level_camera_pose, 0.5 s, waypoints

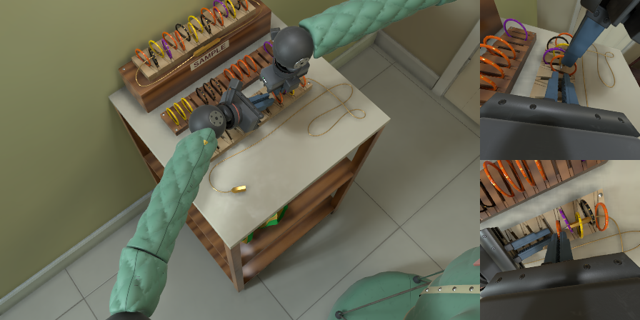R 77 951 637, -9 98 15, 86 0 50, 3. L 48 981 623, 70 42 57, 63 0 -78, 9. Camera 1017, -2 91 42, 100 2 0
R519738409491598515586500550003 L512745406570542557563500422009

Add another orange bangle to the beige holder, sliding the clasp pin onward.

R519739409491598515587500550000
